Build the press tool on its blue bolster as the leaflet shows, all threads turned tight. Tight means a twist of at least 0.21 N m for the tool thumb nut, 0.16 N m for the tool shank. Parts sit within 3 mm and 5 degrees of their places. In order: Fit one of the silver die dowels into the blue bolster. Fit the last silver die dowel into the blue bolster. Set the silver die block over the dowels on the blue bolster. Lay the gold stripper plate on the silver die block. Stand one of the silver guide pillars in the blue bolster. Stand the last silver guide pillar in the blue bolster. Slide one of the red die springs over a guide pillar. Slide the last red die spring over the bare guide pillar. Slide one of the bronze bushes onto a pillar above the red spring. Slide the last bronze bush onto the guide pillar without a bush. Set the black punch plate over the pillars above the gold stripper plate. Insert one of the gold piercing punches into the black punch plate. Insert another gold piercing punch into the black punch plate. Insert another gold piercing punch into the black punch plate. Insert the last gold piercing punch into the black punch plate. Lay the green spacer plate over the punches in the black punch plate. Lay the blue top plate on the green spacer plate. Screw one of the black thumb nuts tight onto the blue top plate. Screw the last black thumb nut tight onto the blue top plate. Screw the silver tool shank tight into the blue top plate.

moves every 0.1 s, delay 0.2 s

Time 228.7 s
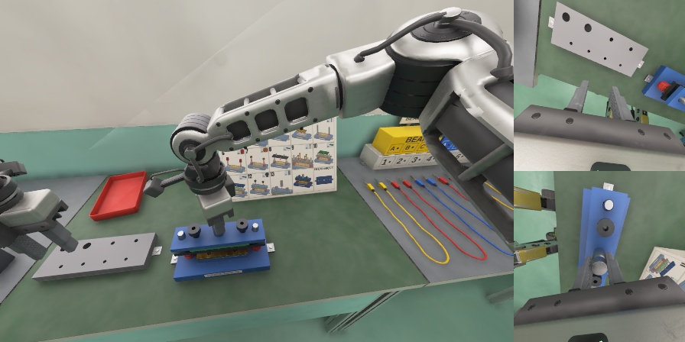C538 R474584309500600500459500591025e543505307 L401580292500600500596500529040e366529229

hold
hold
R500499500500500500510
R500499500500500500508
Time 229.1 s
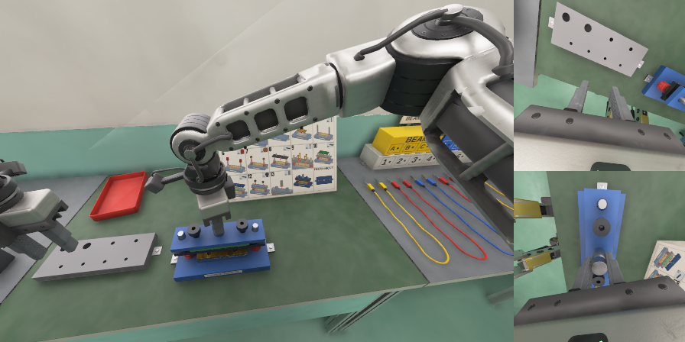C538 R474584309500600500461500592025e543505307 L401580292500600500596500529040e366529229

hold
hold
R500500500500487500500
R500500500500465500500
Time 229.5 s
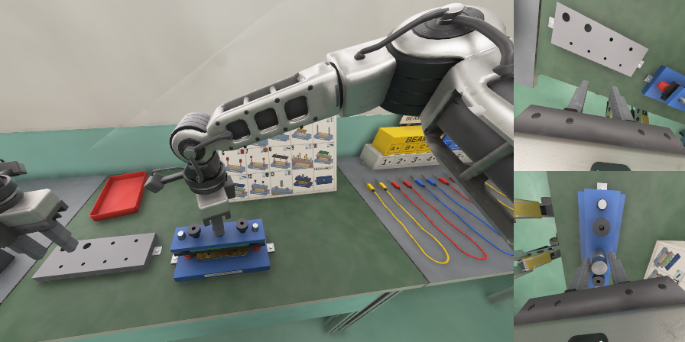C538 R474584309500600500461500592033e543505307 L401580292500600500596500529040e366529229

R500500500500450500500
R500500500500445500500
R500500500500444500500
R500500500500444500500
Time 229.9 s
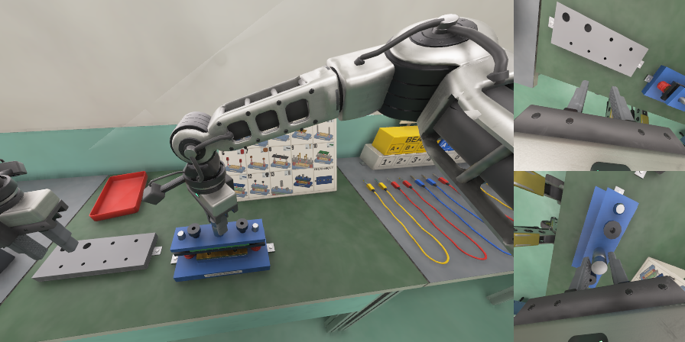C538 R474583309500600500420500560033e544509308 L401580292500600500596500529040e366529229

R500500500500444500500
R500500500500444500500
R500500500500444500500
R500501500500443500500
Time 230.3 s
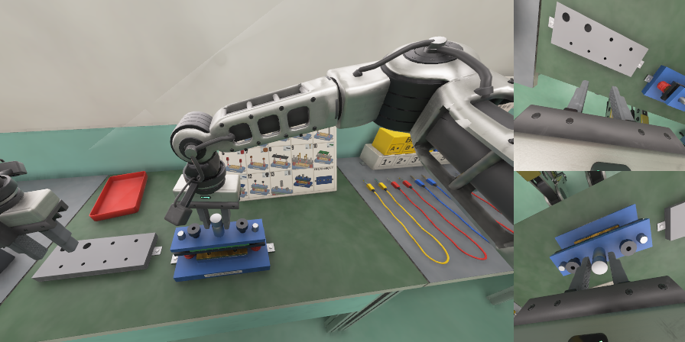C538 R474583309500600500402500482033e545513309 L401580292500600500596500529040e366529229

R500500500500443500500
R500500500500444500500
R500500500500444500500
R500500500500444500500e502504501
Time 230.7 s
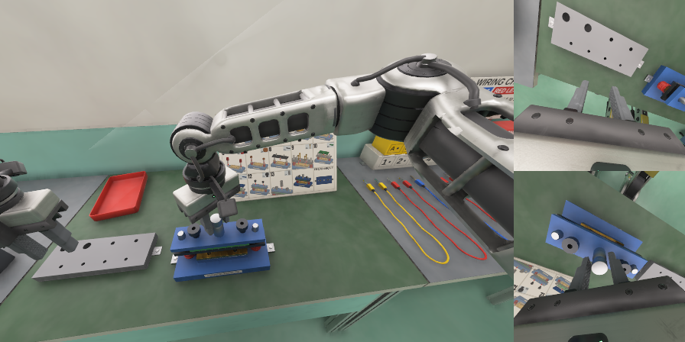C538 R474583309500600500447500415033e545517310 L401580292500600500596500529040e366529229

R500500500500444500500
R500500500500444500500
R500500500500444500500
R500500500500444500500
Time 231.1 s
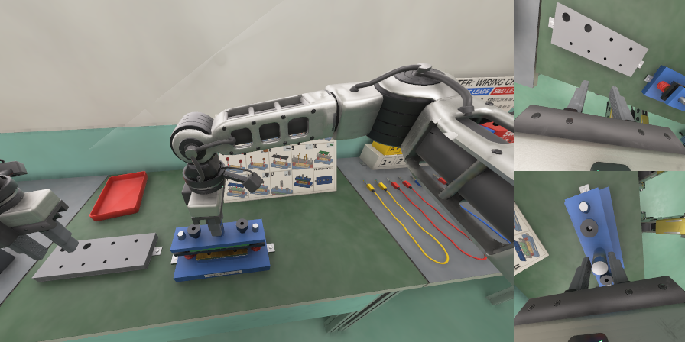C538 R474584309500600500527500404033e546519311 L401580292500600500596500529040e366529229

R500500500500444500500
R500500500500444500500
R500500500500443500500
R500500500500443500500e500501500
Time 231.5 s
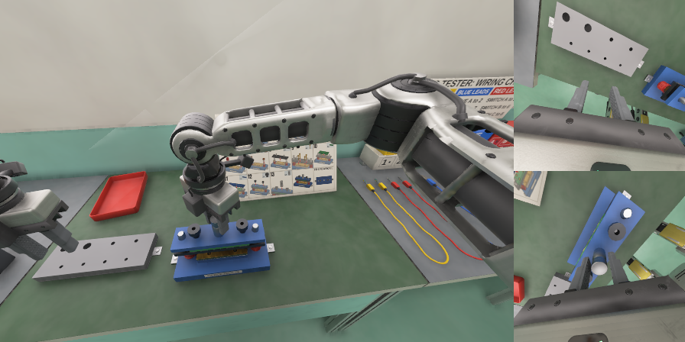C538 R474584309500600500593500464033e546521311 L401580292500600500596500529040e366529229

R500500500500444500500
R500500500500444500500
R500501500500444500500
R500500500500444500500
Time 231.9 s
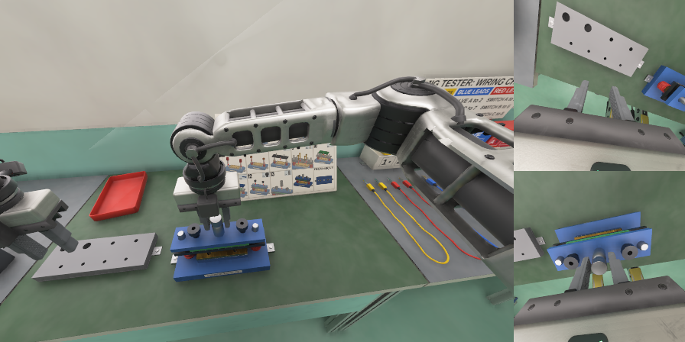C538 R474583309500600500590500544033e546522311 L401580292500600500596500529040e366529229

R500500500500456499500
R500500500500478499500
R500500500500494500500
hold
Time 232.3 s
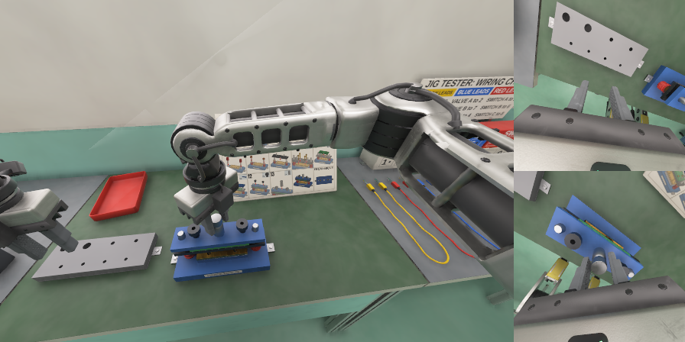C538 R474583309500600500550500587033e546524311 L401580292500600500596500529040e366529229

hold
R500500500500501500483
hold
R500500500500500500500
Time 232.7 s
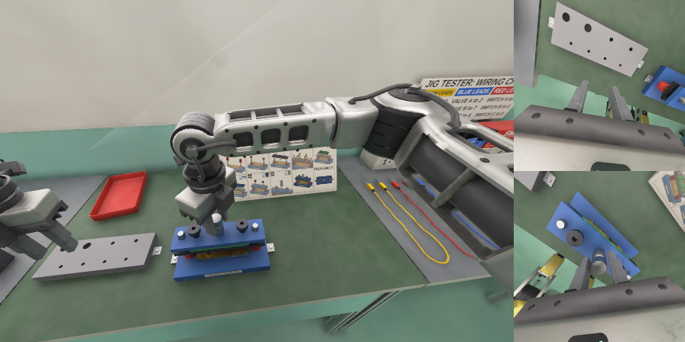C538 R474583309500600500548500588033e546524311 L401580292500600500596500529040e366529229

hold
R500500500500512500500
R500500500500534500500
R500500500500550500500
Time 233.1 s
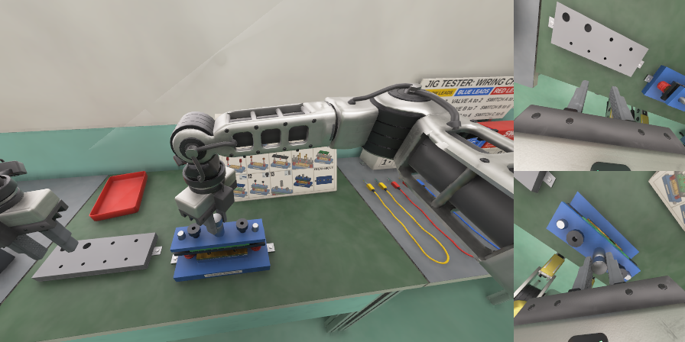C538 R474583309500600500550500587025e546524311 L401580292500600500596500529040e366529229

R500500500500556500500e499493499
R500500500500557500500
R500500500500556500500
R500500500500556500500
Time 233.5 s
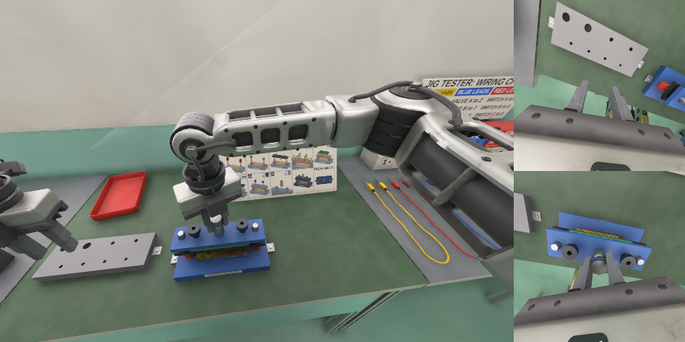C538 R474583308500600500595500532025e546521311 L401580292500600500596500529040e366529229

R500500500500556500500
R500500500500556500500
R500500500500556500500
R500500500500557500500
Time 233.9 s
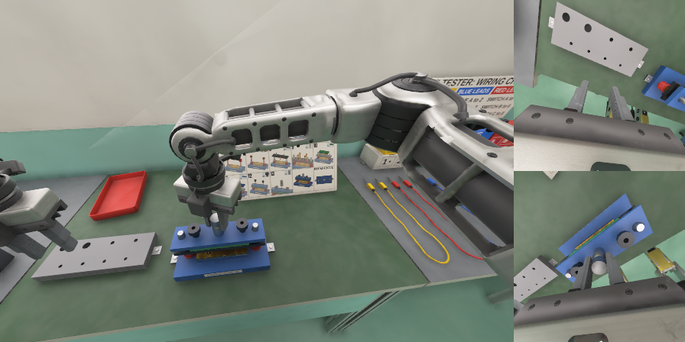C538 R474583308500600500583500444025e546520311 L401580292500600500596500529040e366529229

R501500500500557500500
R501500500500556500500
R500500500500556500500
R500500500500556500500e500492499
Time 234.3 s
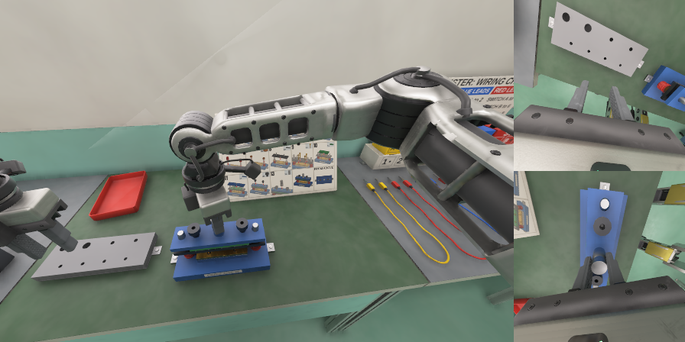C538 R474583308500600500524500403025e546518310 L401580292500600500596500529040e366529229

R500500500500556500500
R501500500500557500500
R501500500500557500500
R501499500500556500500
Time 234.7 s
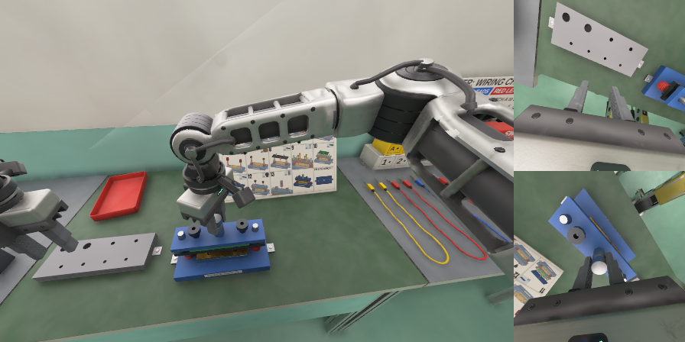C538 R474584309500600500436500423025e545516310 L401580292500600500596500529040e366529229

R500499500500556500500e498489497
R500499500500556500500
R500499500500556500500
R500499500500557500500
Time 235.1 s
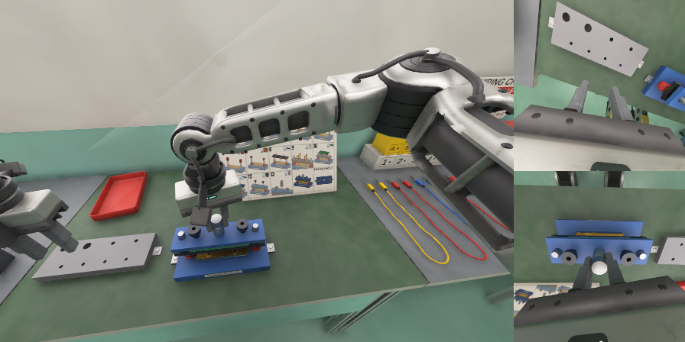C538 R474583309500600500400500494025e545512309 L401580292500600500596500529040e366529229

R500499500500557500500
R500499500500556500500
R500499500500556500500
R500499500500544500500
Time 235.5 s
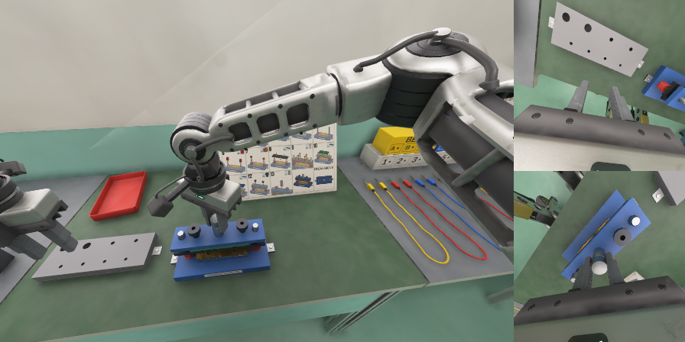C538 R474584308500600500422500562025e544508308 L401580292500600500596500529040e366529229

R500499500500522500500
hold
hold
hold
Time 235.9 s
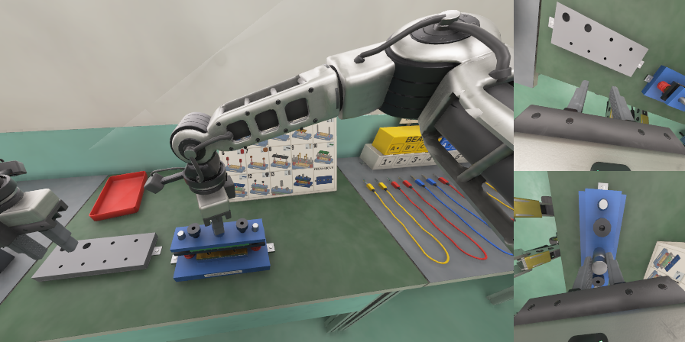C538 R474584308500600500461500592025e543506307 L401580292500600500596500529040e366529229

hold
hold
R500498500
hold
hold
R500498500500500500510
R500498500500500500508
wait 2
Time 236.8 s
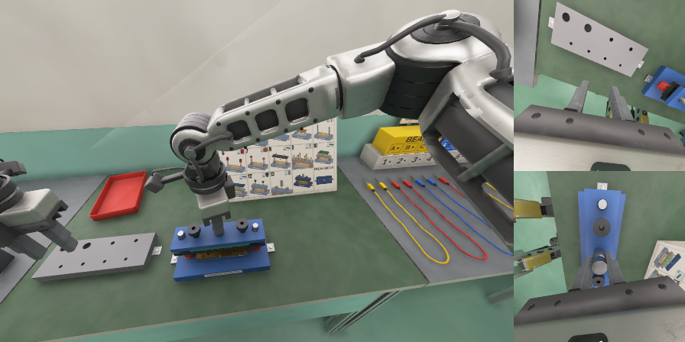C538 R474583309500600500461500592035e543506307 L401580292500600500596500529040e366529229

R500500500500488500500
R500500500500466500500
R500501500500450500500
R501501500500444499500
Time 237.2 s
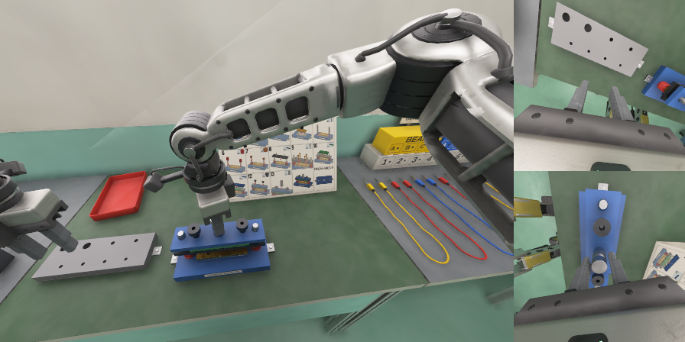C538 R474583309499600500449500586033e544507308 L401580292500600500596500529040e366529229

R500500500500444500500
R500500500500444500500
R500500500500444500500
R500500500500443500500
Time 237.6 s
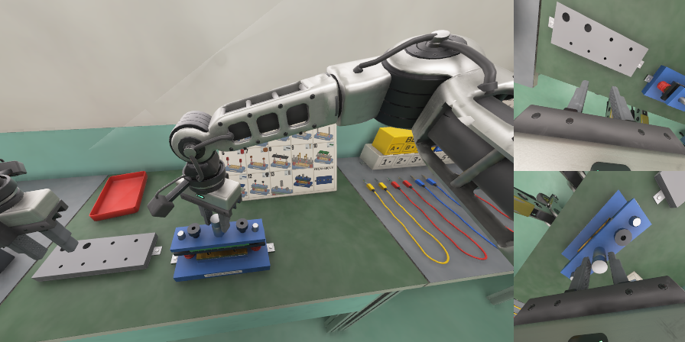C538 R474583309500600500403500523033e545512309 L401580292500600500596500529040e366529229

R500500500500443500500e501504501
R500500500500444500500
R500500500500444500500
R500500500500444500500
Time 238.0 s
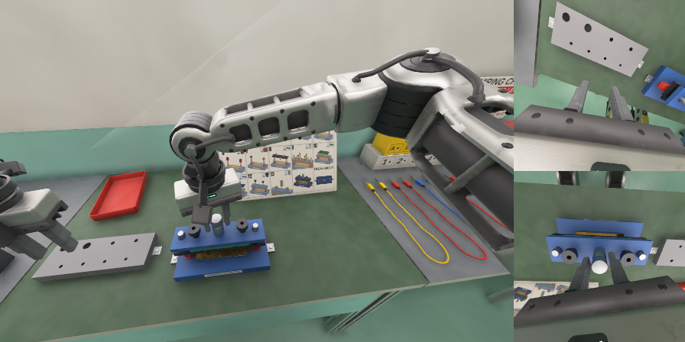C538 R474583309500600500424500435033e545514310 L401580292500600500596500529040e366529229

R500500500500444500500
R500500500500444500500
R500500500500444500500
R500500500500443500500
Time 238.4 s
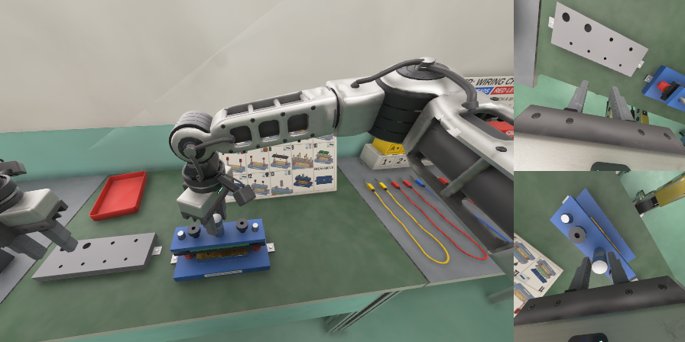C538 R474583309500600500496500400033e546517310 L401580292500600500596500529040e366529229

R500500500500443500500
R500500500500444500500
R500500500500444500500e499501500
R500500500500444500500
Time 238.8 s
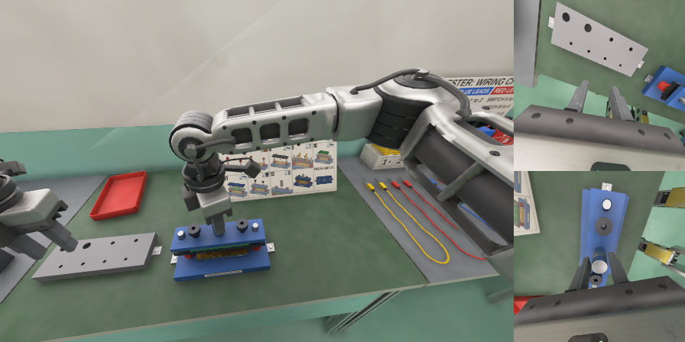C538 R474583309500600500563500423033e546520311 L401580292500600500596500529040e366529229

R500500500500444500500
R500500500499444500500
R500500500500444500500
R500500500500444500500
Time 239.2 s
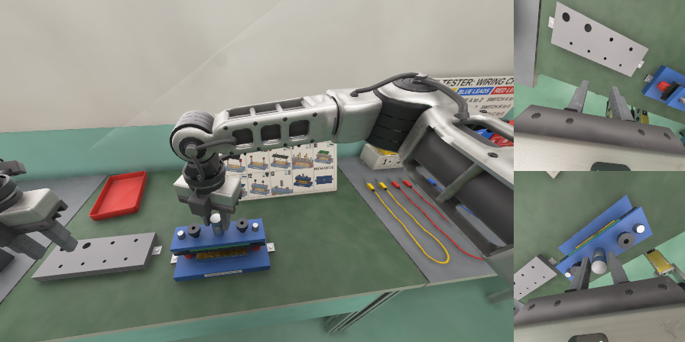C538 R474583309500600500600500494033e546521311 L401580292500600500596500529040e366529229

R500500500500443500500
R500500500500443500500
R500500500500456500500
R500500500500478499500
